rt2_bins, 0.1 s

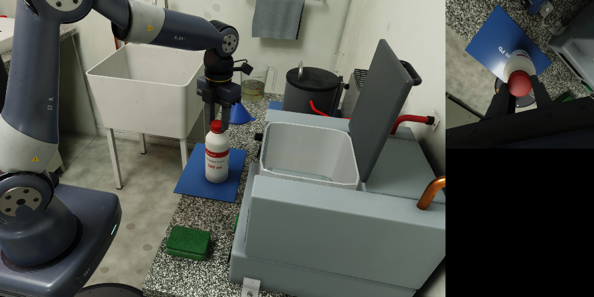R 380 349 199, 1 0 -100, 87 -49 0, 39. Camera 523 -347 646, -14 79 -60, 98 20 3

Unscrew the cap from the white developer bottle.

0 128 128 128 128 128 128 189
